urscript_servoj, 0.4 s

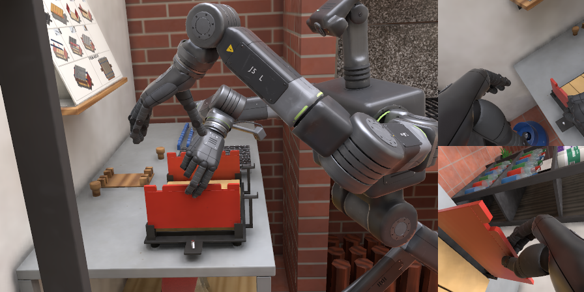R joints 92 19 -70 110 54 -79 6, 502 46 971, 48 -17 -86, 32 95 0, 3, tips 15 40 125, 24 58 125, 6 58 125, -10 43 56, -22 42 51. L joints 110 36 -59 78 90 -93 24, 561 158 1147, -11 -16 -98, -91 42 3, 96, tips 15 12 123, 21 -106 124, 4 -106 125, -13 -107 122, -28 -104 102. Torso joints 203. Base. Camera 693 914 1364, -27 -91 -31, -95 30 -5
servoj([1.6006, 0.3308, -1.2230, 1.9200, 0.9444, -1.3770, 0.1035]) # right
rq_move(248) # right
set_thumb([0.015, 0.040, 0.125]) # right
set_index([0.024, 0.058, 0.125]) # right
set_middle([0.006, 0.058, 0.125]) # right
set_ring([-0.010, 0.043, 0.056]) # right
set_little([-0.022, 0.042, 0.051]) # right
servoj([1.9272, 0.6270, -1.0320, 1.3626, 1.5658, -1.6174, 0.4119]) # left
rq_move(0) # left
set_thumb([0.015, 0.012, 0.123]) # left
set_index([0.021, -0.106, 0.124]) # left
set_middle([0.004, -0.106, 0.125]) # left
set_ring([-0.013, -0.107, 0.122]) # left
set_little([-0.028, -0.104, 0.102]) # left
set_torso([0.203])
set_base([0.000, 0.000, 0.0000])

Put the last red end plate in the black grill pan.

servoj([1.5493, 0.3432, -1.2546, 1.9402, 0.8850, -1.3482, 0.1168]) # right
rq_move(255) # right
set_thumb([0.016, 0.058, 0.118]) # right
set_index([0.022, 0.048, 0.122]) # right
set_middle([0.005, 0.048, 0.120]) # right
servoj([1.9269, 0.6275, -1.0320, 1.3636, 1.5659, -1.6174, 0.4124]) # left
set_base([0.000, 0.000, 0.0003])
